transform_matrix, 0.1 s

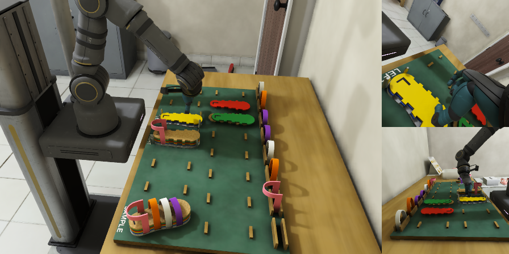R 353 83 61, -2 4 -100, -1 100 4, 31, tips 13 9 91, 13 70 92, 5 37 62. Base. Camera 448 -791 650, -8 79 -61, 99 10 1
matrix: -1.000 -0.005 -0.025 0.353 -0.006 0.999 0.035 0.083 0.024 0.035 -0.999 0.061; gripper: 0.031; thumb: 0.013 0.009 0.091; index: 0.013 0.070 0.092; middle: 0.005 0.037 0.062
base: 0.000 0.000 0.000

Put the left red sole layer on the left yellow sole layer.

matrix: -1.000 0.004 -0.013 0.409 0.004 1.000 0.023 0.122 0.013 0.023 -1.000 0.064
